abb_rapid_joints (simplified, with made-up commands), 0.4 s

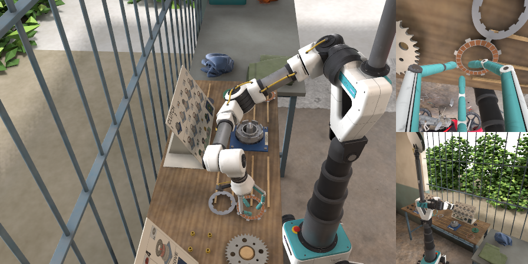R joints 62 7 -75 79 -106 99 14, 402 123 56, -26 1 -97, -57 -81 14, 30, tips 0 -20 199, 19 11 199, -19 11 199. Torso joints 459. Base. Camera 683 931 1257, -9 -72 -68, -98 17 -5
MoveAbsJ [61.6,7.1,-74.7,78.5,-106.3,99.5,13.8], v10, fine, tool0;
g_MoveTo 30.3;
Set_thumb [0.0,-20.3,199.4];
Set_index [19.2,11.0,199.4];
Set_middle [-19.3,11.1,199.3];
Set_torso [459.5];
Set_base [0.0,0.0,0.0];

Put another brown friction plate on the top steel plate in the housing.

MoveAbsJ [62.1,5.5,-75.1,76.4,-106.2,99.2,10.4], v30, fine, tool0;
g_MoveTo 21.8;
Set_thumb [0.0,-19.1,200.0];
Set_index [16.9,9.3,199.6];
Set_middle [-16.6,9.4,199.6];
